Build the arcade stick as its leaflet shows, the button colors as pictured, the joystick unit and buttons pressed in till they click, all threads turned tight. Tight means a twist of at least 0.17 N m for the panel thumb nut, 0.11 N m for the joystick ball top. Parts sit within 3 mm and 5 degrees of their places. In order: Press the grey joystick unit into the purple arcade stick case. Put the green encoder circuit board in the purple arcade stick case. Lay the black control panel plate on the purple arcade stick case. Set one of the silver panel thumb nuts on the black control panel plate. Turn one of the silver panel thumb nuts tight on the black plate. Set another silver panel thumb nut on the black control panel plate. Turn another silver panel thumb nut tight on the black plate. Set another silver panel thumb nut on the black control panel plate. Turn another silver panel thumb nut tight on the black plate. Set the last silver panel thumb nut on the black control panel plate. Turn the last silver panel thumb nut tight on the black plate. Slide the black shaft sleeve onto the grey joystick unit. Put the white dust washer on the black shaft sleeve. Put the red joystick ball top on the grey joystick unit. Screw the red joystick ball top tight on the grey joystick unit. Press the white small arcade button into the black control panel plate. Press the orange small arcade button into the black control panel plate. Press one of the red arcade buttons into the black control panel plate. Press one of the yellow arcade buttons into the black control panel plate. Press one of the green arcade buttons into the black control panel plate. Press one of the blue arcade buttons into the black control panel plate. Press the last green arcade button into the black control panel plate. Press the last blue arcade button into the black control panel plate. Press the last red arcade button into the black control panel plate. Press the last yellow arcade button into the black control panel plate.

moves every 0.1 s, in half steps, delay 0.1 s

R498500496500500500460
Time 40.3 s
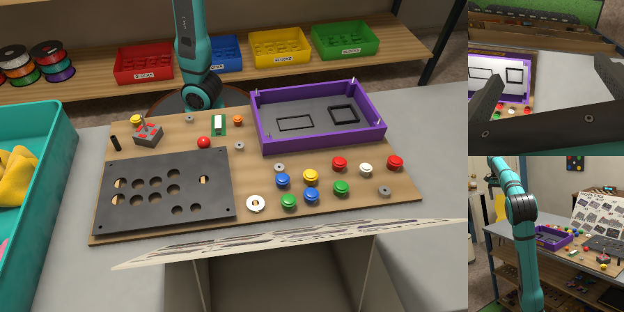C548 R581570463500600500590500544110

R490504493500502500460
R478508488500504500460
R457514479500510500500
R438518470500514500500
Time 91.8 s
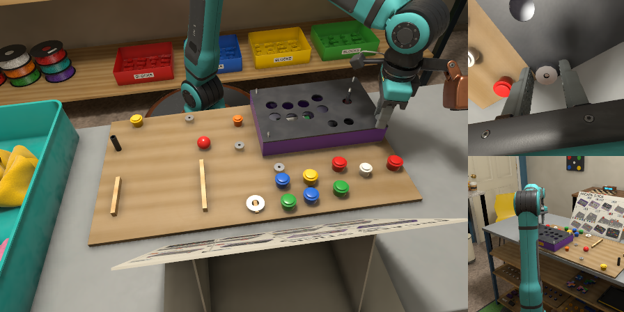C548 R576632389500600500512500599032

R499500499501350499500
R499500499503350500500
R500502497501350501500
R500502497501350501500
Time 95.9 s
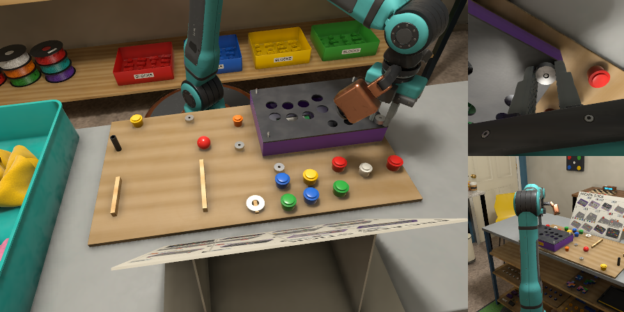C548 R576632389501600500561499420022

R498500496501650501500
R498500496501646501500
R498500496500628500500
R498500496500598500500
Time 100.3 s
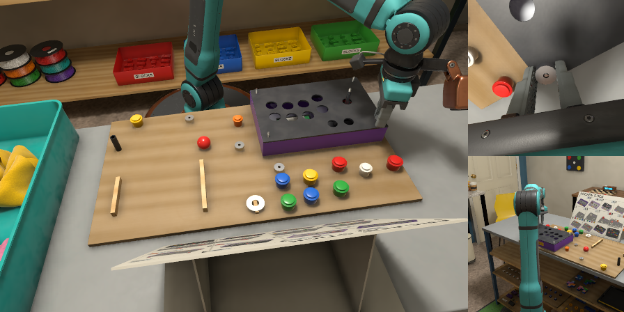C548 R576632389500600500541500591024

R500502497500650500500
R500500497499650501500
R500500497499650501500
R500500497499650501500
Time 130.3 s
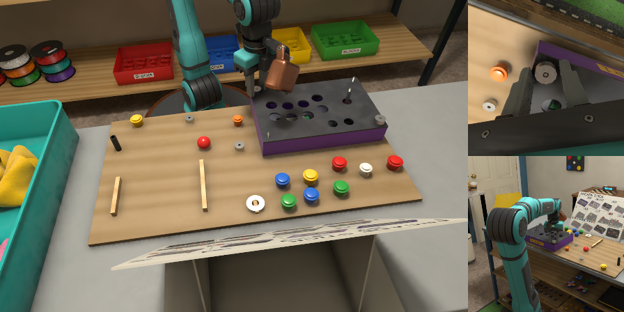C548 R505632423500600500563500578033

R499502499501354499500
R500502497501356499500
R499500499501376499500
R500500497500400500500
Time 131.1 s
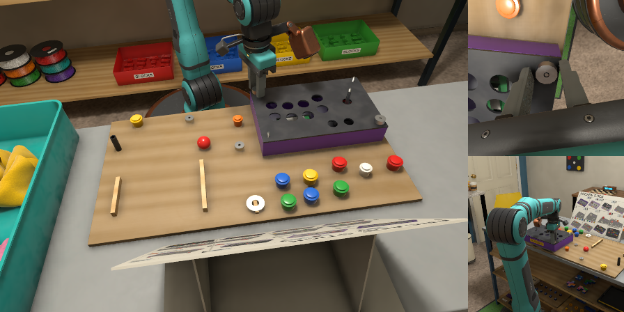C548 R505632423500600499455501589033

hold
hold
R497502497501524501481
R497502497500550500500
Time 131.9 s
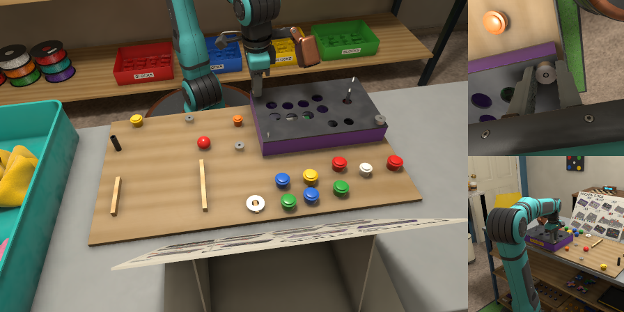C548 R504632423500600500498500600024

R500502497500648500500
R500502497500648500500
R498502496500648500500
R498502496500648500500
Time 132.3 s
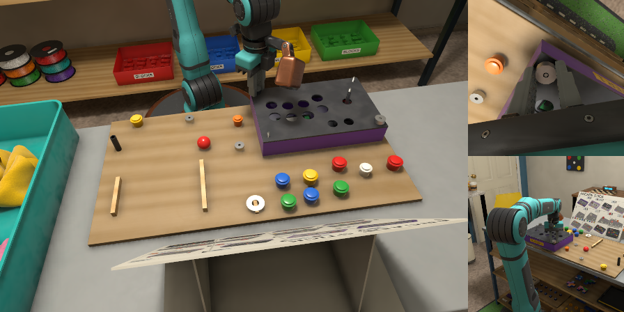C548 R504632423500600500578500563024

R498500496500648500500
R498500496500648500500
R498500496500650500500
R500500497500650500500
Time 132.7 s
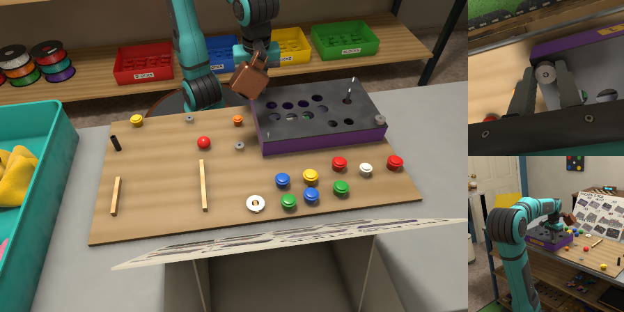C548 R504632423501600500599499486023

R499502499501650501500
R500502497501650501500
R500502497501650501500
R500502497501648501500
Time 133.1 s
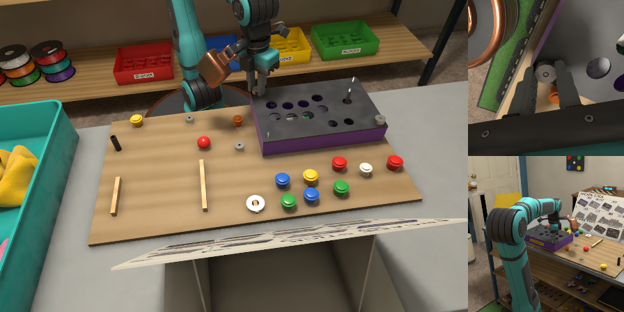C548 R504632423500600500567499425024

R500502497500628500500
R500502497500602500500
R500502497500564500500
hold
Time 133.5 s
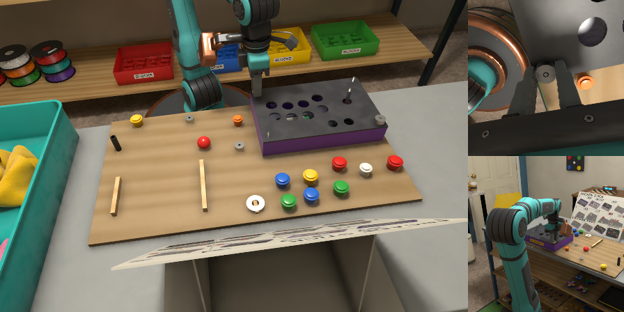C548 R504632423500600499505499400023

R500502497501514499500
hold
hold
hold
R500502497500526500500
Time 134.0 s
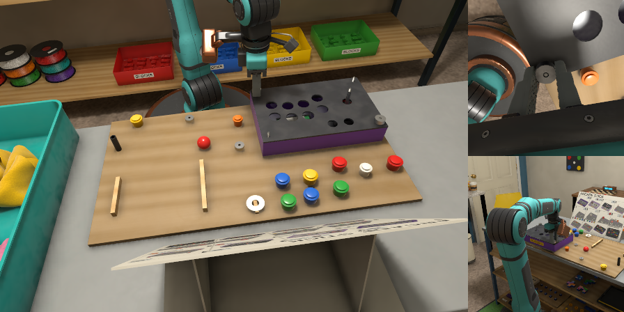C548 R504632423500600500497500400023

R500502497500550500500
R500502497500580500500
R498500496500598500500
R498500496500598500500
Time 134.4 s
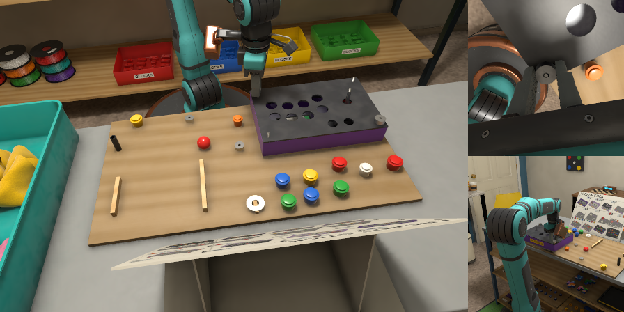C548 R504632423500600499470499405024

R498500496501586499500
R498502496501558499500
R498502496500532500500
hold
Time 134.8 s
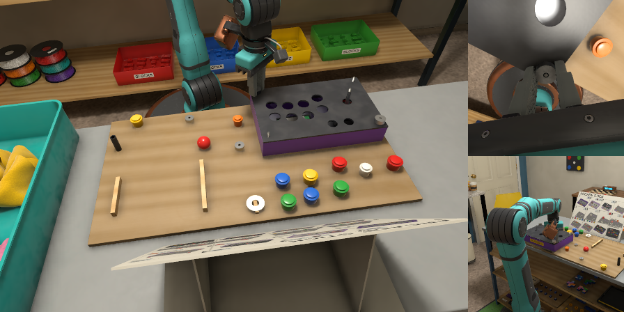C548 R504632423500600500433500426023

hold
hold
hold
R498502496500502500512
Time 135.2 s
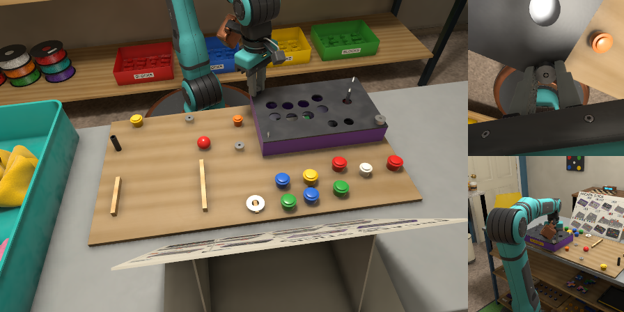C548 R504632423500600500430500428022

hold
hold
hold
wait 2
R499486499
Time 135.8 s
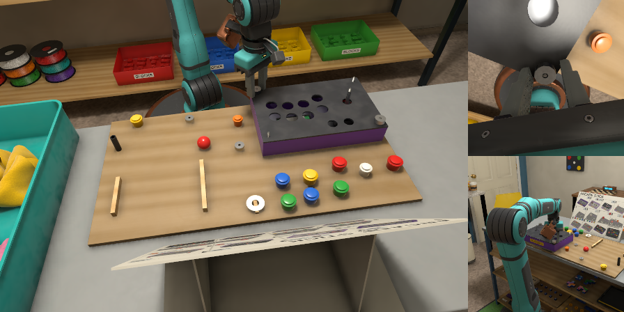C548 R504632423500600499430500429034

R498470496500498500500
R495456487500484500500
R492454473500466500500
R482464448501440501500
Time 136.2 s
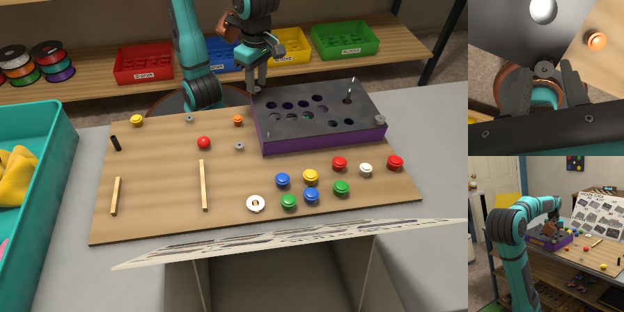C548 R504626422500600499435500424034

R476478423501420501503
R466500398500404500500
R460518381500398500500
R455534374500396500500
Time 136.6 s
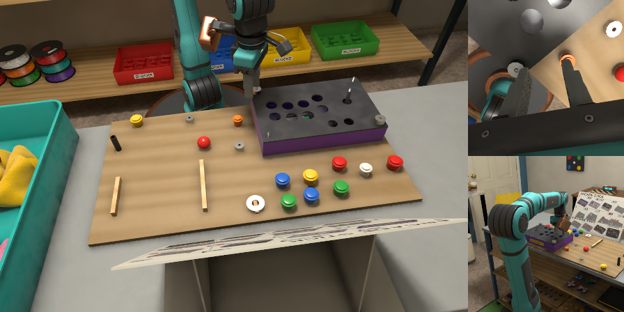C548 R500624409500600500477500403037

R455546377500394500500
R462552394499394501500
R468554414499398501500
R479550437497412500500
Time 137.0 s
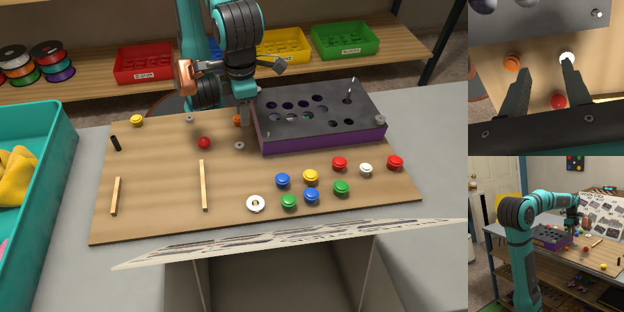C548 R493631391500600501534501406037

R484542458497432500500
R492530476497458500500
hold
R497508494500492500500
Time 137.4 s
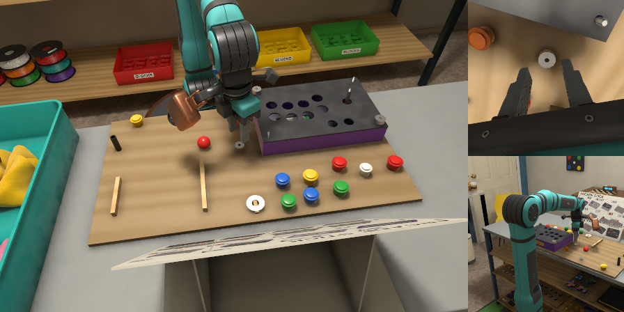C548 R492636387500600500559500419037

hold
hold
R500502497
R500504497
R500514497
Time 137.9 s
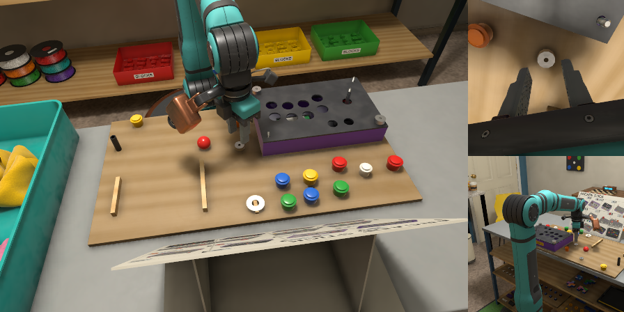C548 R492637386500600500561500421037

R500528497
R499542499
R499552499
R499550499
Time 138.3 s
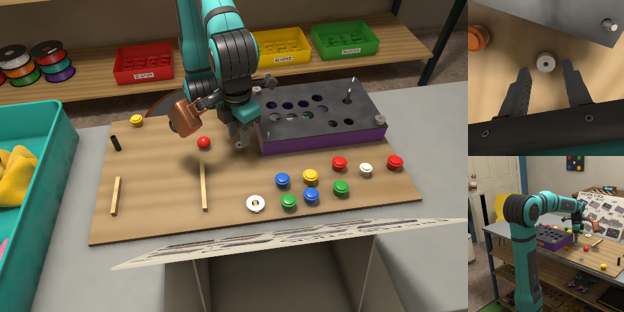C548 R492642386500600500561500421037

R500540497
R500526497
R500514497
hold
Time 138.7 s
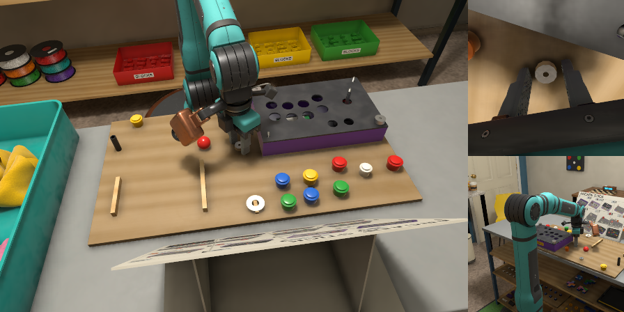C548 R492647386500600500561500421037

hold
hold
R499502499500500500474
hold
hold
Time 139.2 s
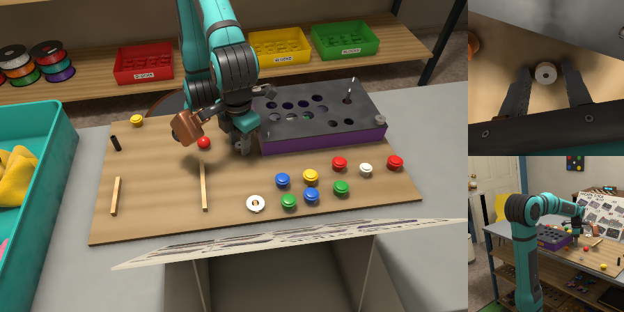C548 R492647386500600500561500421024

hold
hold
R500502497
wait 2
R500494497500494500500
R500486497500484500500
R500480497500458500500
R500478497500430500500
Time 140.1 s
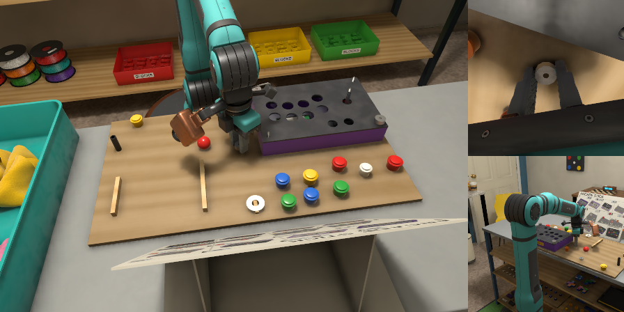C548 R492646386500600500563500422024

R500476497500404500500
R503476497500388500500
R504474496500382500500
R506472497501380499500
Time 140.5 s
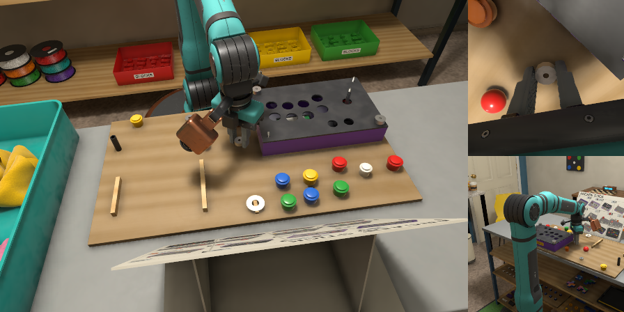C548 R492642386500600500594500465024

R508468494501378499500
R511466494501378499500
R515464492500378500500
R518464492500378500500
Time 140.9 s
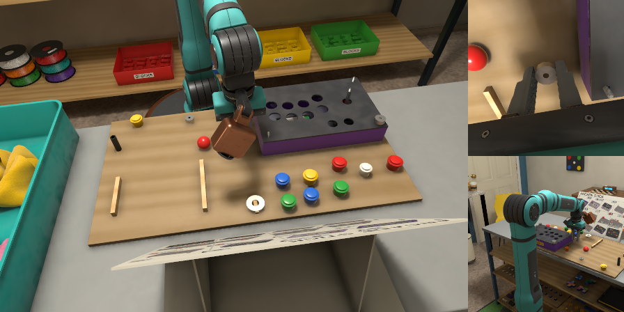C548 R493636386500600500595500531024

R522464491500376497500
R525468490501376499500
R529470489501376499500
R532474489500378500500
